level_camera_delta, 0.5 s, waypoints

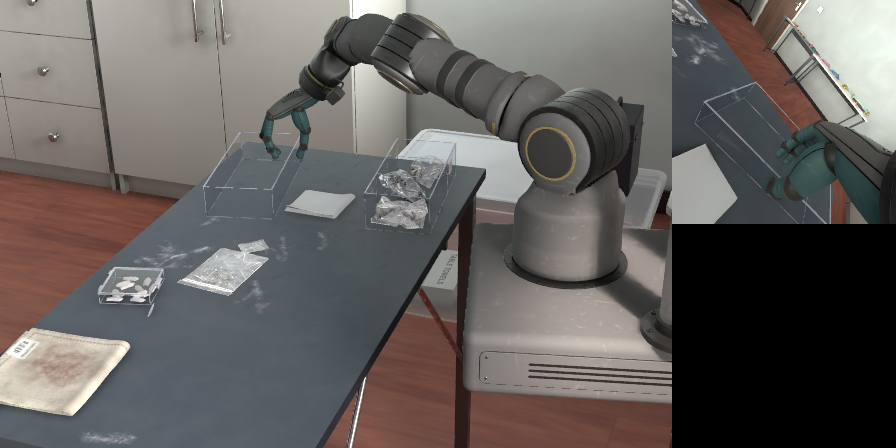R -104 685 1651, 0 100 0, -99 0 17, 28, tips 13 19 105, 18 59 105, 3 60 105. Base. Camera 754, -1 45 90, 100 3 0

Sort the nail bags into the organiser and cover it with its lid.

R500532500500500500483t500507500i500489500m500491500 B500500500
